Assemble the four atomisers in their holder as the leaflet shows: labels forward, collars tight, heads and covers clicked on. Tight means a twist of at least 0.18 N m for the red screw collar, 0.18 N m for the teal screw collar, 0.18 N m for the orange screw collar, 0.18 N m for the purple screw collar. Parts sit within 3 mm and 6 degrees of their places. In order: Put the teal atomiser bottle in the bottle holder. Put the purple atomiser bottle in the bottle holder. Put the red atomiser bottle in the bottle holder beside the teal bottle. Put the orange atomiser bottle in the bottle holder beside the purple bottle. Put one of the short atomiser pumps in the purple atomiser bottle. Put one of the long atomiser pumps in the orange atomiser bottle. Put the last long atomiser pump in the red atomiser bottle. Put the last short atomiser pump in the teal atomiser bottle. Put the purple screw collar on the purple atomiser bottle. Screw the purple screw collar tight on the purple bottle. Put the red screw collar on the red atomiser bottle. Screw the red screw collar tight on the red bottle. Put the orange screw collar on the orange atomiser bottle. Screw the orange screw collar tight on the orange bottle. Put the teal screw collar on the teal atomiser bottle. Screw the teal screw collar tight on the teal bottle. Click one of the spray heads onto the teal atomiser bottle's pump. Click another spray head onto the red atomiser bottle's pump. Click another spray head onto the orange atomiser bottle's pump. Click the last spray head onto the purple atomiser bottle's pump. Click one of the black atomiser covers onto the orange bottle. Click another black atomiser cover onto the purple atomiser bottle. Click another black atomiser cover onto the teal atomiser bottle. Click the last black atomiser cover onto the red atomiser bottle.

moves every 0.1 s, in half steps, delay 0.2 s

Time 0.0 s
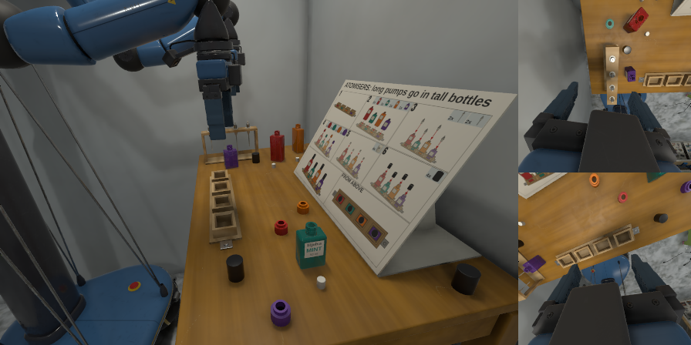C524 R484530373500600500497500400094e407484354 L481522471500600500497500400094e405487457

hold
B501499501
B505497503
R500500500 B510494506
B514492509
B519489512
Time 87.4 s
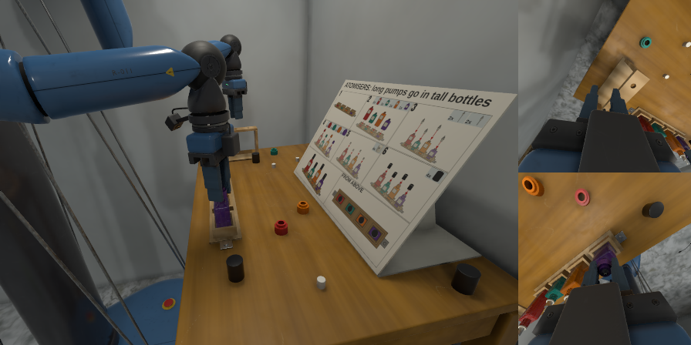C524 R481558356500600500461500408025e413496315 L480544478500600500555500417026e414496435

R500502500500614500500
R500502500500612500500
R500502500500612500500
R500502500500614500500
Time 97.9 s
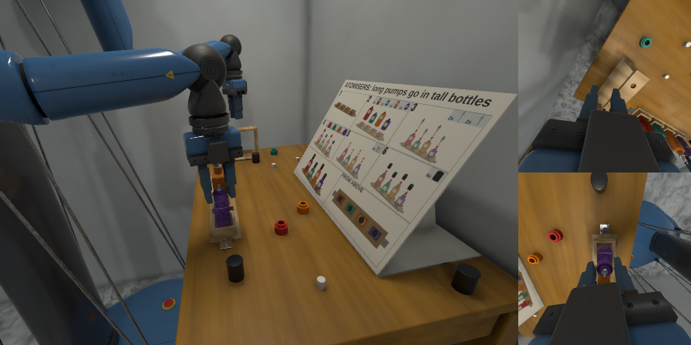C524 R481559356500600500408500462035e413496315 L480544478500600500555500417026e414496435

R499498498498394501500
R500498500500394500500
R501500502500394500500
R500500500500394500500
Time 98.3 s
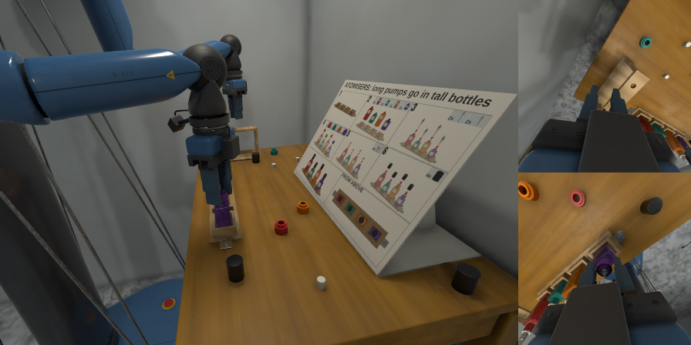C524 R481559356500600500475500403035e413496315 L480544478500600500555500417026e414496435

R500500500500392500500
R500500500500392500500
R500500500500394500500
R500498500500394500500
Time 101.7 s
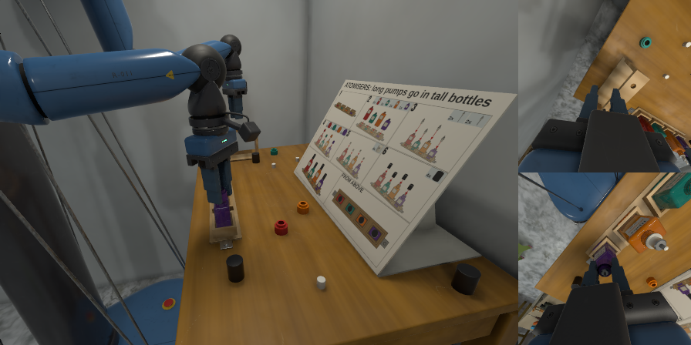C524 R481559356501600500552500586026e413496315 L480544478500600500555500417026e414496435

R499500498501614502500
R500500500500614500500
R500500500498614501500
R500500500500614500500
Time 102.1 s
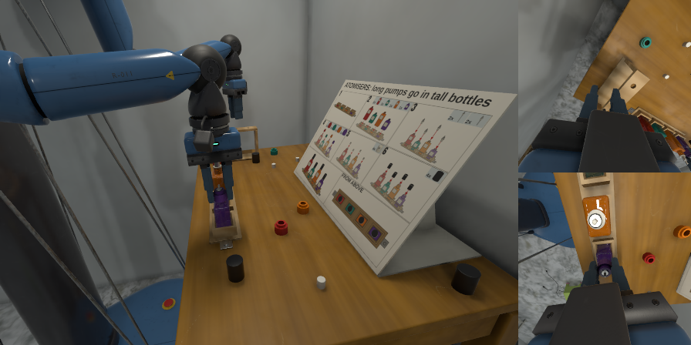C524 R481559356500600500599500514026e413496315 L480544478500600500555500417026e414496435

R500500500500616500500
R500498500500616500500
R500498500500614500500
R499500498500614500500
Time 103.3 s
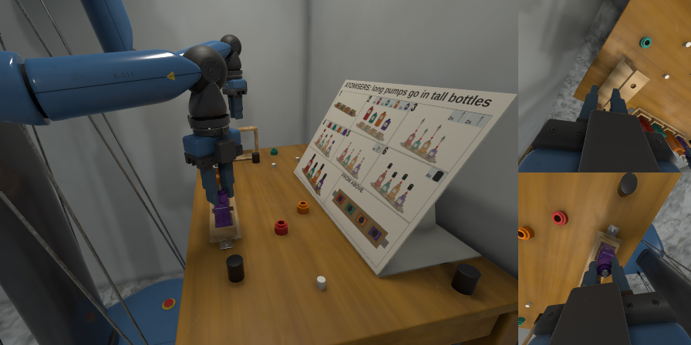C524 R481560356500600500420500440026e413496315 L480544478500600500555500417026e414496435

R500500500500614500500
R498500501500614500500
R498500501500608500500
R499498498500594500500
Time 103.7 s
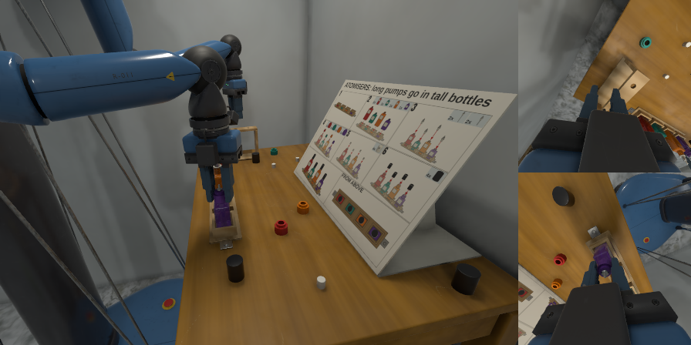C524 R481560356500600500401500513026e413496315 L480544478500600500555500417026e414496435

R499498498500564500500
R500500500501530502500
hold
hold
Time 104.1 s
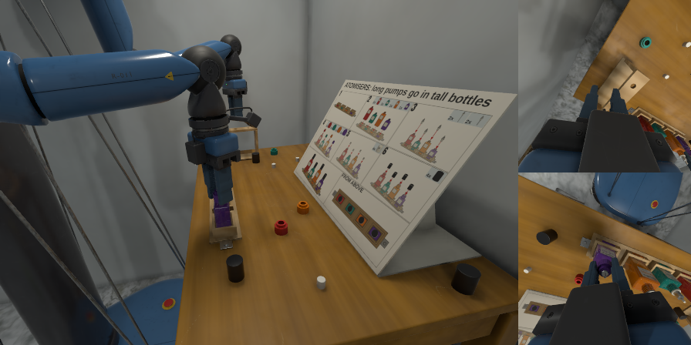C524 R481560356501600500431500573026e412496315 L480544478500600500555500417026e414496435

hold
R497498500500500500510
R499498498500500500509
R500500500
hold
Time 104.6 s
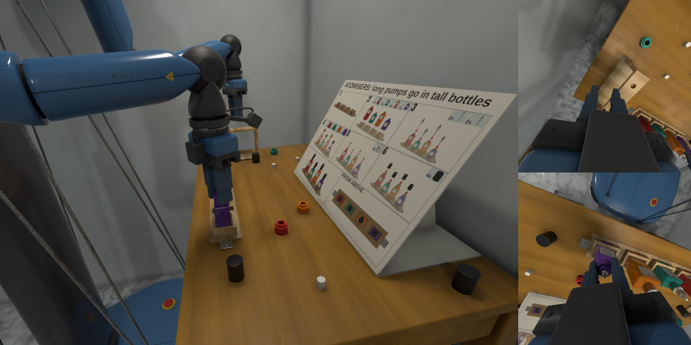C524 R481560356500600501434500575026e412496315 L480544478500600500555500417026e414496435

hold
hold
R500500500500482500500
R500500500500450500500
R500498500500422500500
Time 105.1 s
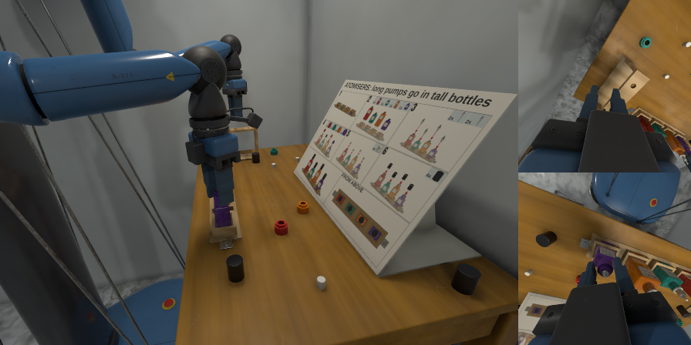C524 R481560356500600501434500575035e413496315 L480544478500600500555500417026e414496435

R499498498500404500500
R500500500500394500500
R500500500500390500500
R500500500500390500500
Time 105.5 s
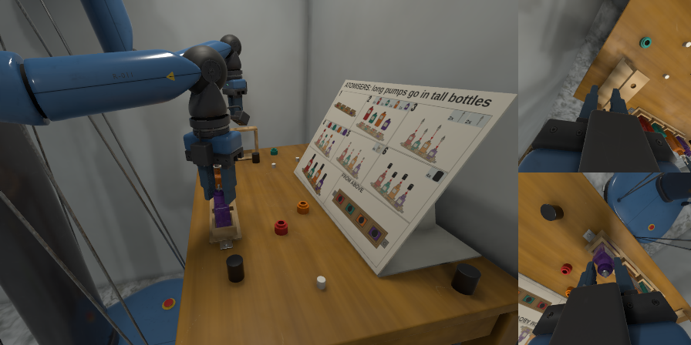C524 R481560356500600501405500530035e413496315 L480544478500600500555500417026e414496435

R500500500500390500500
R500500500500390500500
R500498500500390500500
R500498500500398500500
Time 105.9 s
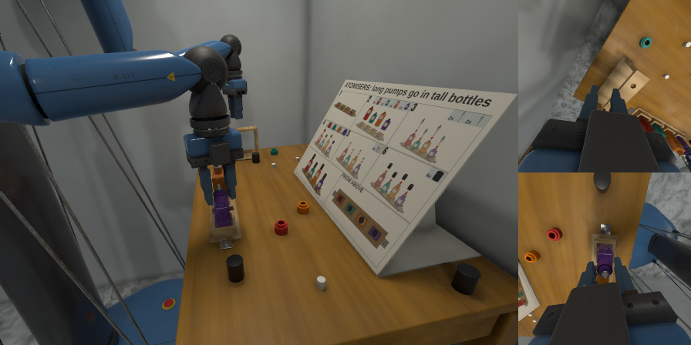C524 R481560356500600500414500448035e413496315 L480544478500600500555500417026e414496435

R500500500500412500500
R500500500500438500500
R500500500500472500500
hold
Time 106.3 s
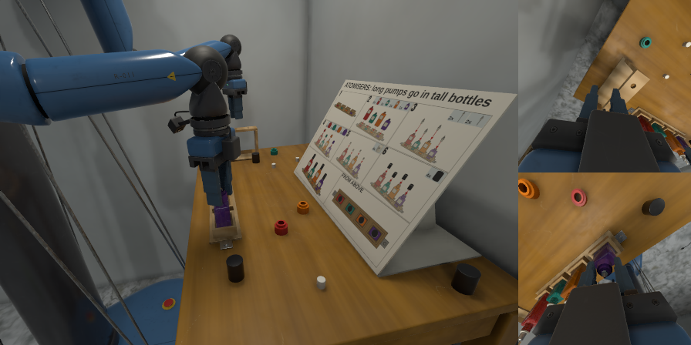C524 R481560356499600500474500403035e413496316 L480544478500600500555500417026e414496435

hold
R500498500500500500484
hold
hold
hold
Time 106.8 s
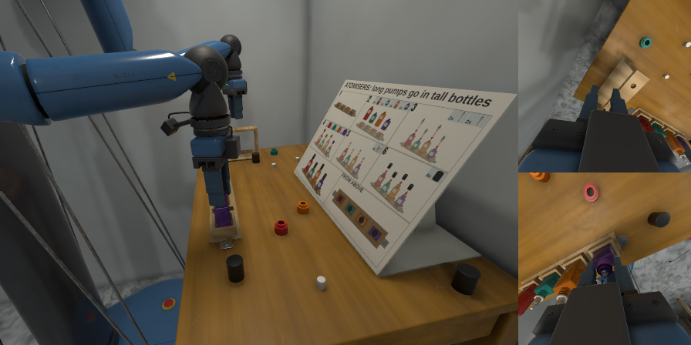C524 R481560356499600500487500401035e413496316 L480544478500600500555500417026e414496435

hold
hold
R499500498500506500500
R499500498500534500490
R497500500500568500500
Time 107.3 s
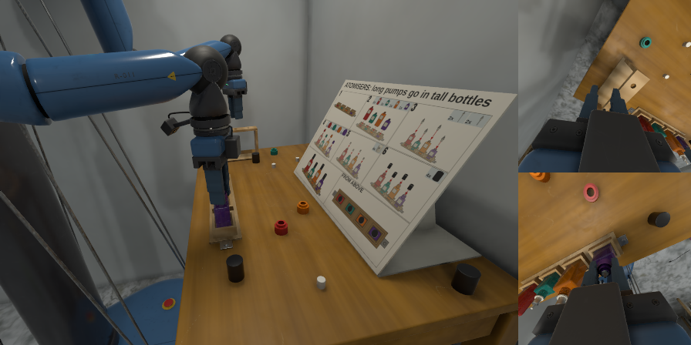C524 R481560356499600500486500401026e413496316 L480544478500600500555500417026e414496435

R498500501500594500500
R498500501500606500500
R500500500500598500500
R499500498500582500500
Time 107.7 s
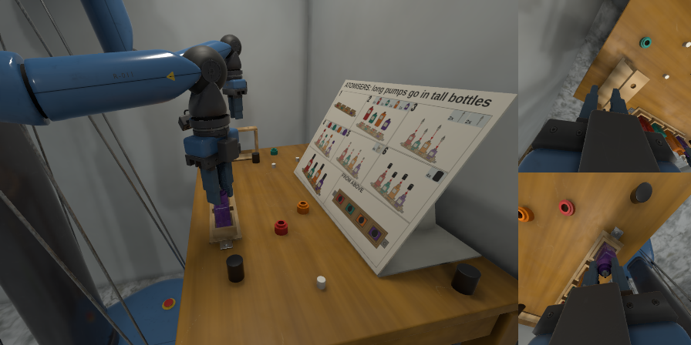C524 R481560356500600500435500424026e413496315 L480544478500600500555500417026e414496435

R499500498500560500500
R499500498500540500500
R500500500500530500500
R500500500500528500500
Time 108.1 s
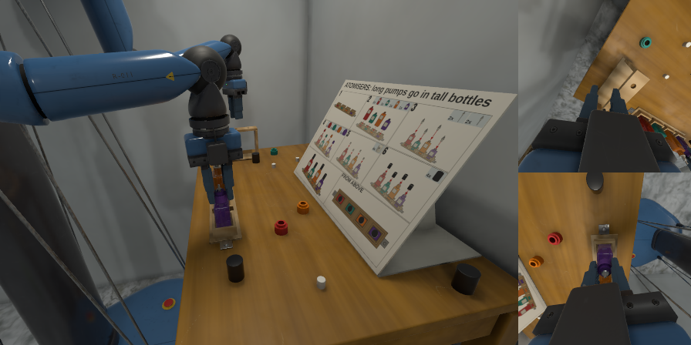C524 R481560356500600500405500469026e413496315 L480544478500600500555500417026e414496435

R500500500500528500500
R500500500500528500500
R500500500500528500500
R500500500500530500500
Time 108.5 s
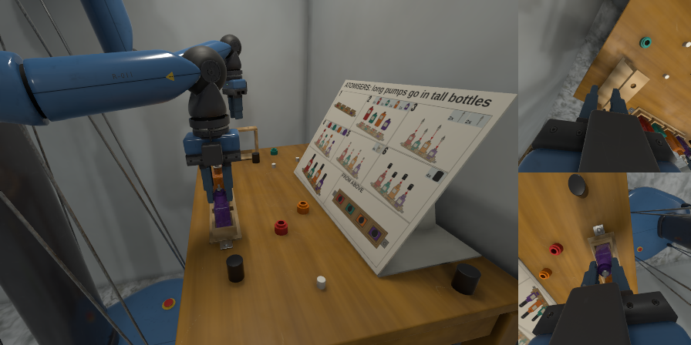C524 R481560356500600500400500491026e413496315 L480544478500600500555500417026e414496435

R500500500500530500500
R500500500500530500500
R499500498500522500500
R499500498500514500500
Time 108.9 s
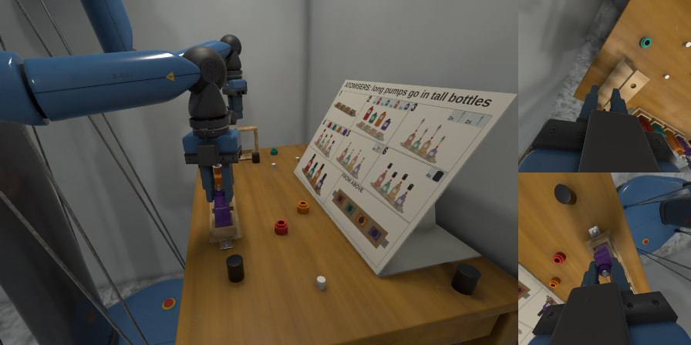C524 R481560356500600500401500512026e413496315 L480544478500600500555500417026e414496435

R500500500500512500500
R500500500500512500500
R500500500500512500500
R500500500500514500500
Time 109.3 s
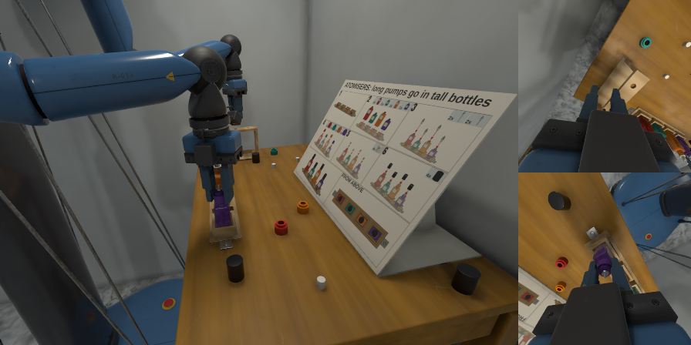C524 R481560356500600500402500522026e413496315 L480544478500600500555500417026e414496435

R500500500500520500500
R500500500500526500500
R500500500500530500500
R500500500500530500500
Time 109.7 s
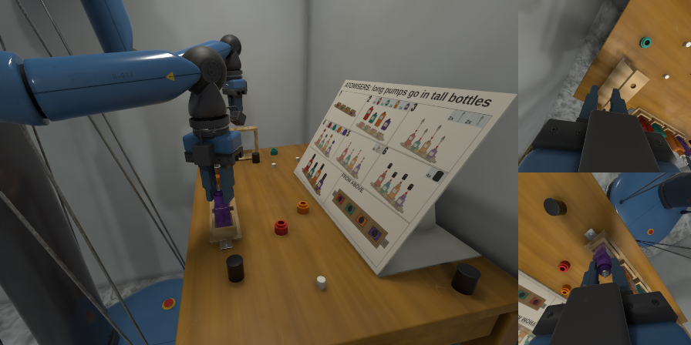C524 R481560356500600500406500533026e413496315 L480544478500600500555500417026e414496435

R500500500500530500500
R499500498500532500500
R500500500500498500500
hold
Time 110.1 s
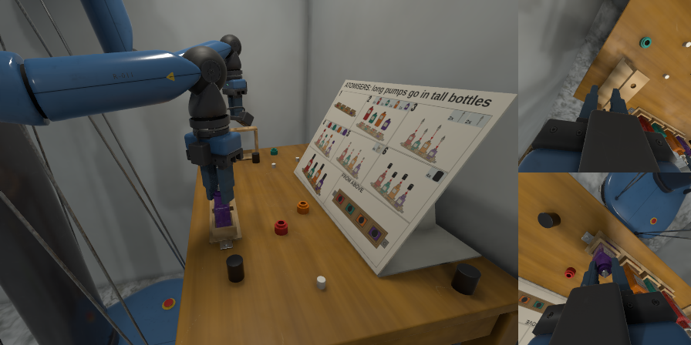C524 R481560356500600500414500550026e413496315 L480544478500600500555500417026e414496435

hold
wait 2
R500500500500500500510
R500500500500500500509
hold
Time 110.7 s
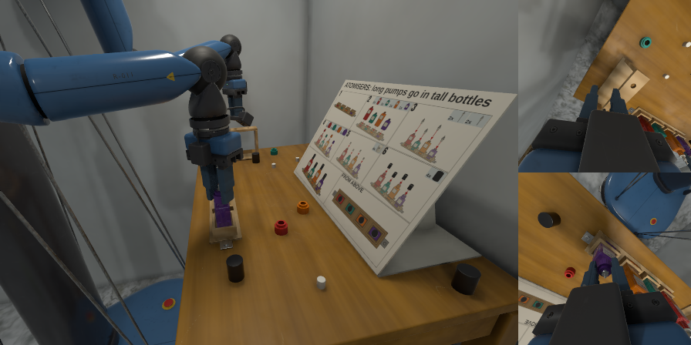C524 R481560356500600500413500550026e413496315 L480544478500600500555500417026e414496435

hold
hold
R500498500500478500500
R500498500500444500500
R500500500500418500500
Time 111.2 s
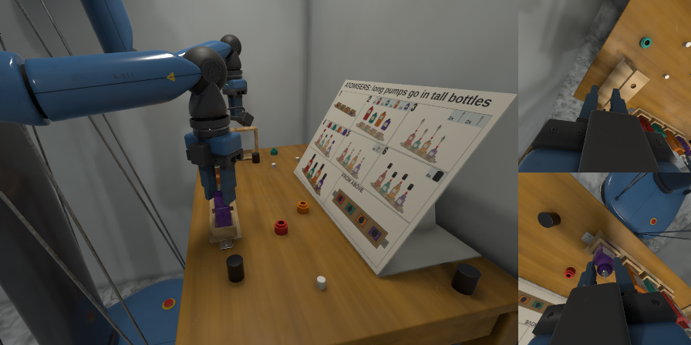C524 R481560356500600500413500550035e413496315 L480544478500600500555500417026e414496435

R500500500500402500500
R500500500500394500500
R500500500500390500500
R499500498500390500500
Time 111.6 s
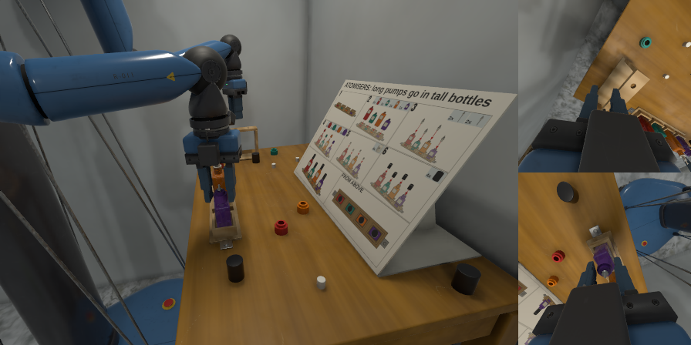C524 R481560356500600500400500494035e413496315 L480544478500600500555500417026e414496435

R499500498500392500500
R498498501500392500500
R498498501500392500500
R500500500500392500500
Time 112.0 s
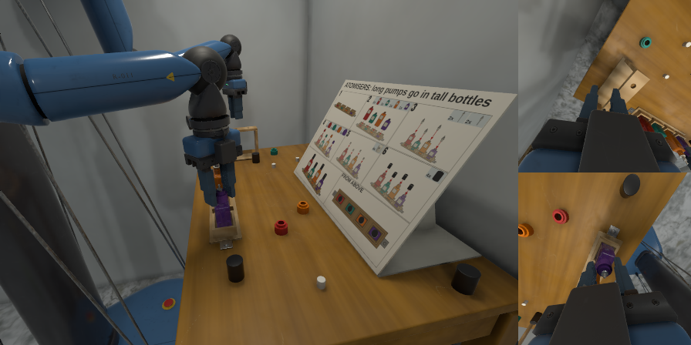C524 R481560356500600500437500422035e413496315 L480544478500600500555500417026e414496435

R500500500500392500500
R500500500500400500500
R500500500500414500500
R500500500500446500500
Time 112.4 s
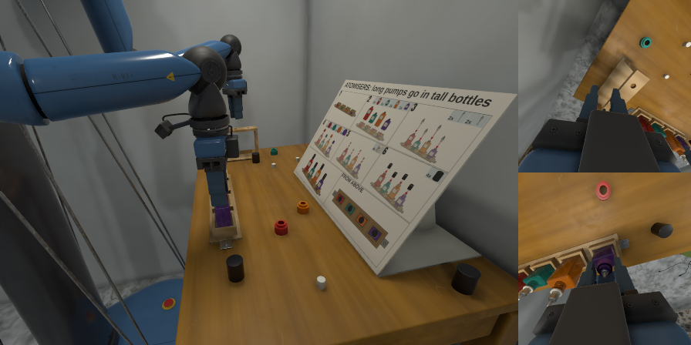C524 R481560356500600500515500401035e413496315 L480544478500600500555500417026e414496435

R500500500500480500500
hold
hold
R500498500499500498484
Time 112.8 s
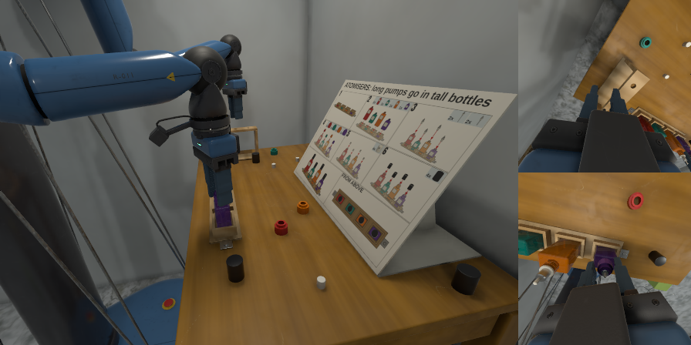C524 R481560356500600500555501417035e413496315 L480544478500600500555500417026e414496435

hold
hold
hold
hold
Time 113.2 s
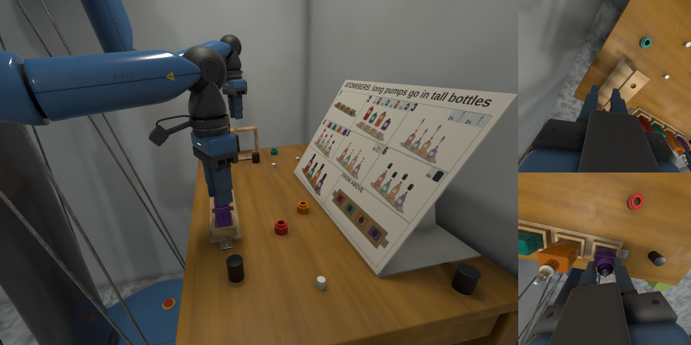C524 R481560356500600500555500417027e413496315 L480544478500600500555500417026e414496435

hold
R499500498501506502500
R499500498501524502490
R500500500500540500500
R498500501500548500500
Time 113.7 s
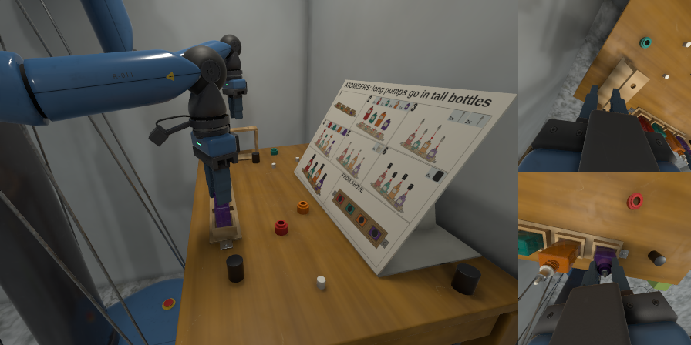C524 R481560356500600500554500416026e413496315 L480544478500600500555500417026e414496435

R500500500500550500500
R500500500500550500500
R500500500500544500500
R500500500500524500500
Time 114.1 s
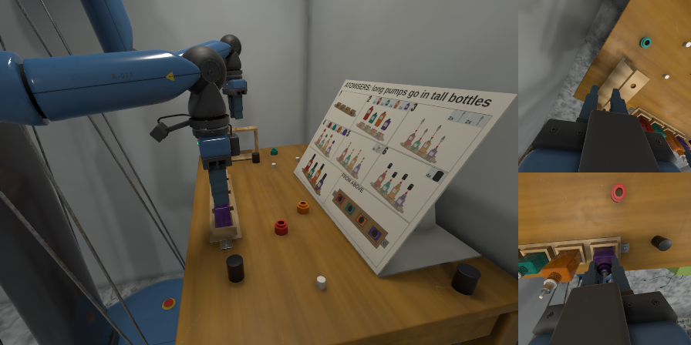C524 R481560356500600500524500403027e413496315 L480544478500600500555500417026e414496435

hold
hold
R500500500500502500516
hold
hold
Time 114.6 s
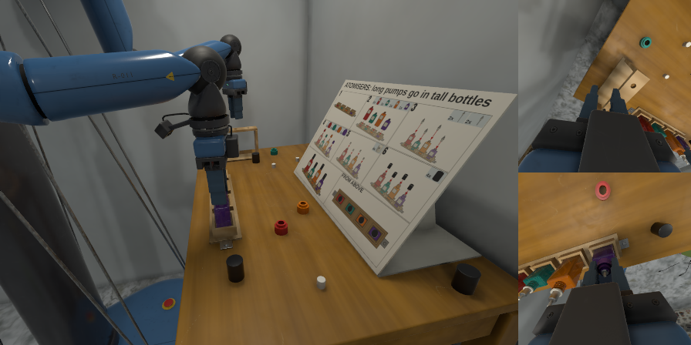C524 R481560356500600500505500400025e413496315 L480544478500600500555500417026e414496435

hold
R500494500
R500474500
R502458499500492500500
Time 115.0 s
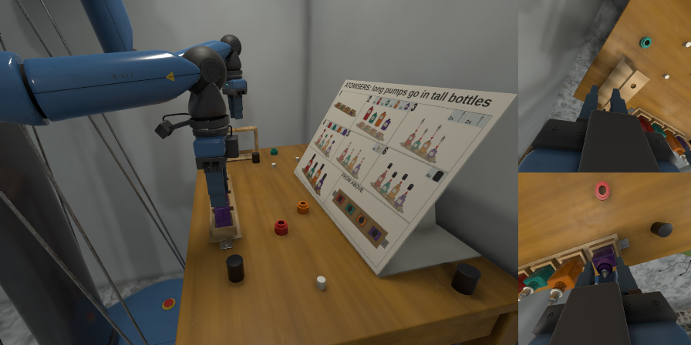C524 R481560356500600500504500400042e413496315 L480544478500600500555500417026e414496435

R512456499500470500500
R524464499500448500500
R539474498500432500500
R546484497500420500500
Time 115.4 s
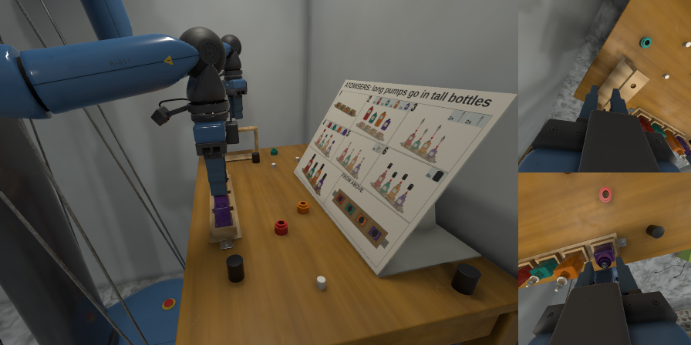C524 R482554356500600500510500400042e413496316 L480544478500600500555500417026e414496435

R546496495500416500500
R544506494499414498500
R540514497499414498500
R538520496499414498500
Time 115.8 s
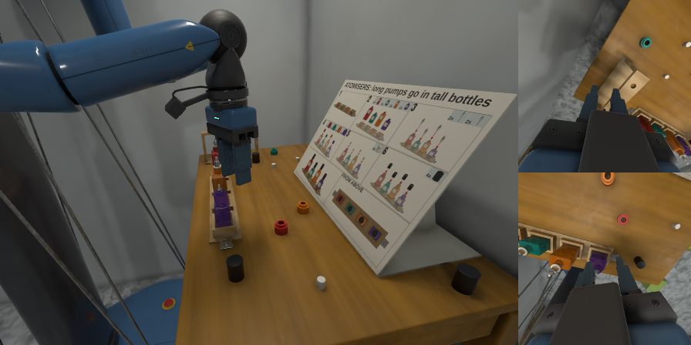C524 R492549355500600501566501425042e420497320 L480544478500600500555500417026e414496435

R535524496499414498500
R534526494500414500500
R532528496500414500500
R530532497499416498500
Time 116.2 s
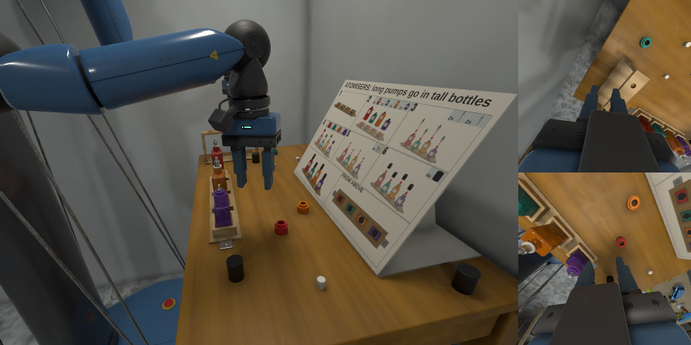C524 R500553354500600500598500482042e426497323 L480544478500600500555500417026e414496435

R530534497499416498500
R526536495500422500500
R520536497500434500500
R516534498502446499500
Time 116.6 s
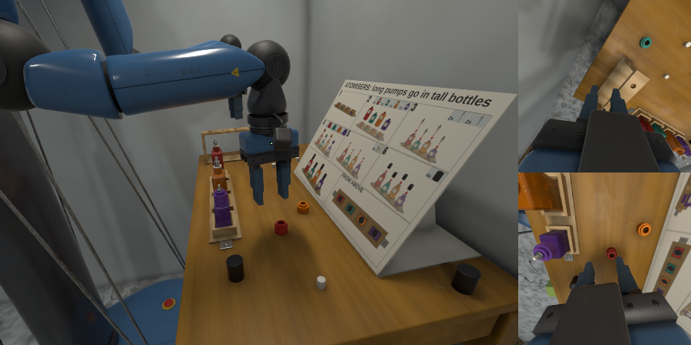C524 R507561353500600500589500545042e433496325 L480544478500600500555500417026e414496435

R509530498500464497500
R502524499499482498500
R500512500
hold
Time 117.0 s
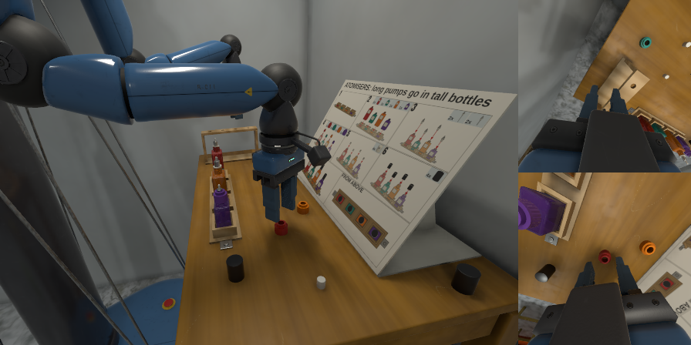C524 R511568353500600500564500577042e436496326 L480544478500600500555500417026e414496435

hold
hold
hold
R500518500
R498536501
